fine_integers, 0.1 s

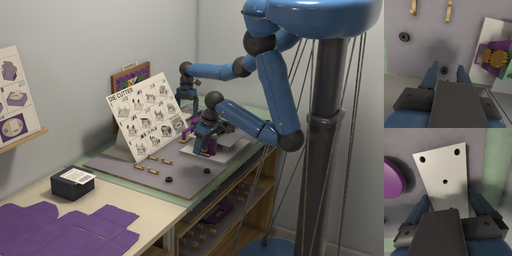R 660 -253 39, 0 0 -100, 100 0 0, 94. L 304 222 110, 26 0 -97, 0 -100 0, 46. Base. Camera -625 1845 1001, 47 -79 -39, -86 -52 1
66007,-25324,3855,22184,22219,-61,9400,30355,22225,10975,-31140,-8,-4057,4632,0,0,0

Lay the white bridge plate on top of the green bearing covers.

66023,-25327,2922,22196,22229,-41,5400,30316,22214,10972,-31143,-9,-4060,4633,0,4,1
